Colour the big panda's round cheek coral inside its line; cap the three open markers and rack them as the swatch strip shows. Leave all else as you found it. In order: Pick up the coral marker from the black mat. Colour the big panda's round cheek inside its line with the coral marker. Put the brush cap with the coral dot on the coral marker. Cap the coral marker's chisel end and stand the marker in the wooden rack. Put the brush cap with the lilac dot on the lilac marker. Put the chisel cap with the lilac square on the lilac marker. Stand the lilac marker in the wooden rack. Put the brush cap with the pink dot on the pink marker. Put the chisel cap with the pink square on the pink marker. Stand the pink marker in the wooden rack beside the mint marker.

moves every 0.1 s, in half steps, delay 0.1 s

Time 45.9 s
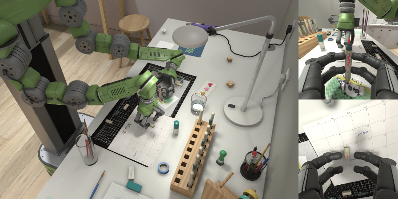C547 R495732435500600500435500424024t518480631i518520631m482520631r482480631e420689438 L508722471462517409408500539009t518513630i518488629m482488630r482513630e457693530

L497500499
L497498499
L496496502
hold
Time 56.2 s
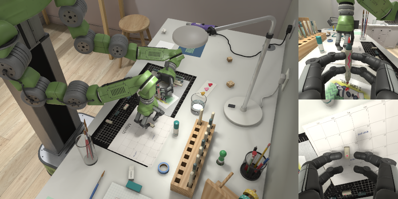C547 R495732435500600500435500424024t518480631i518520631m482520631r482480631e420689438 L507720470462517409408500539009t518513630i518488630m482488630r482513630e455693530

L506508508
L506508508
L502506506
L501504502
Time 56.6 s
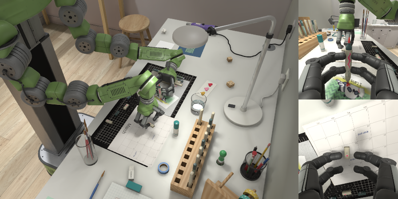C547 R495732435500600500435500424024t518480631i518520631m482520631r482480631e420689438 L508722472462517409408500539009t518513630i518488630m482488630r482513630e457693530

L498504501
L497500499
L496498500
L497496503
L498498505
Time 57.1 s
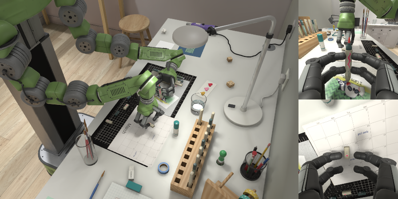C547 R495732435500600500435500424024t518480631i518520631m482520631r482480631e420689438 L508722472462517409408500539009t518513630i518488630m482488630r482513630e457693531

L497500503
L498502501
L497500499
L496498500
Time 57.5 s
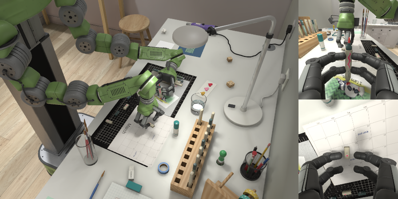C547 R495732435500600500435500424024t518480631i518520631m482520631r482480631e420689438 L508722472462517409408501539009t518513630i518488630m482488630r482513630e457693531

L496496500
L496496500
L496500500
L496504500
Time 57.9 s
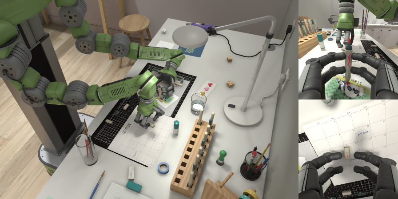C547 R495732435500600500435500424024t518480631i518520631m482520631r482480631e420689438 L508722472462517409408500539008t518513630i518488630m482488630r482513630e457693531

L498500501
L498498501
L496496500
hold
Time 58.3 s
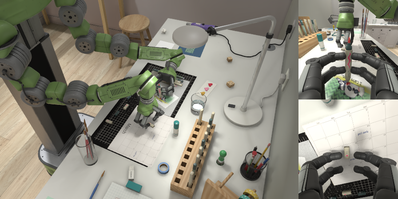C547 R495732435500600500435500424024t518480631i518520631m482520631r482480631e420689438 L508722473462517409408500539008t518513630i518488630m482488630r482513630e457693531

L496500500
L496504500
L497500499
L497496497
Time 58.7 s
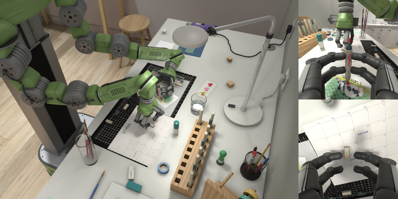C547 R495732435500600500435500424024t518480631i518520631m482520631r482480631e420689438 L507722473462517409408501539008t518513630i518488630m482488630r482513630e456693531

L496488491
L496482484
hold
L497494497
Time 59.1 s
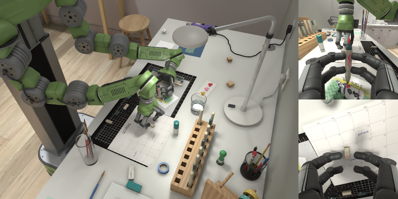C547 R495732435500600500435500424024t518480631i518520631m482520631r482480631e420689438 L507720470462517409408500539008t518513630i518488630m482488630r482513630e456693530

hold
hold
hold
L499502507
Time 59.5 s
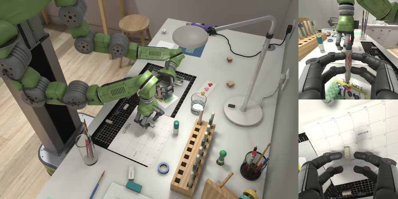C547 R495732435500600500435500424024t518480631i518520631m482520631r482480631e420689438 L507720471462517409408500539008t518513630i518488630m482488630r482513630e456692530

L501506513
L502506510
L500504506
L497506503
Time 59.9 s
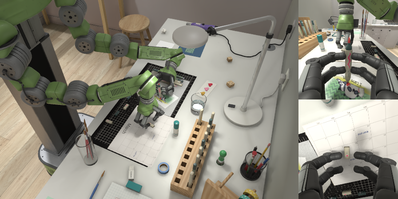C547 R495732435500600500435500424024t518480631i518520631m482520631r482480631e420689438 L508722473462517409408500539008t518513630i518488630m482488630r482513630e457692531

L498506501
L497498499
L497492499
L496494500
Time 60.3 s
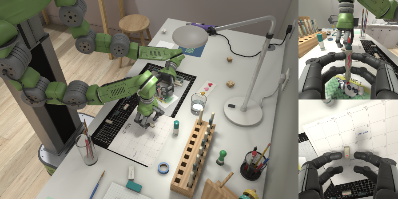C547 R495732435500600500435500424024t518480631i518520631m482520631r482480631e420689438 L508722473462517409408500539008t518513630i518488630m482488630r482513630e457692531

L494498502
L494502502
L496504500
L497500499
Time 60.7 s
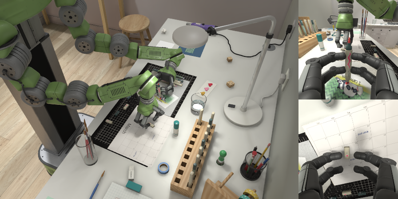C547 R495732435500600500435500424024t518480631i518520631m482520631r482480631e420689438 L507722473462517409408500539008t518513630i518488630m482488630r482513630e456693531

L497492497
L494488492
L492486486i500515490m500515492
L495488489
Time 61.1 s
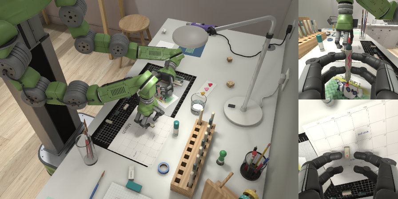C547 R495732435500600500435500424024t518480631i518520631m482520631r482480631e420689438 L507720472462517409408501539008t518513630i518488630m482488630r482513630e455693530

L496496495
hold
hold
hold
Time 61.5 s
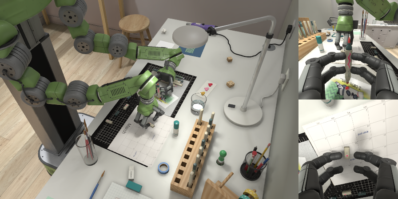C547 R495732435500600500435500424024t518480631i518520631m482520631r482480631e420689438 L507720471462517409408500539008t518513630i518488630m482488630r482513630e455693530

L503502503
L507506508
L507506506
L503502503
